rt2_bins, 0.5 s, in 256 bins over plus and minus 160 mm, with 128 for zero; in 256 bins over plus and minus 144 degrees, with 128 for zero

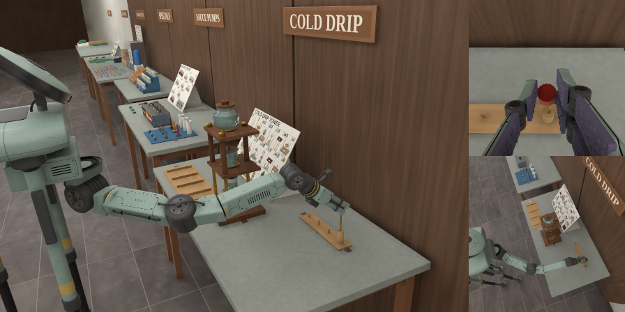R 1018 -328 162, 76 0 -65, 0 -100 0, 21. Base. Camera 257 -1289 854, 34 86 -38, 92 -39 -7

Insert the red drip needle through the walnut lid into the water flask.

0 128 128 172 128 128 128 230 128 128 128
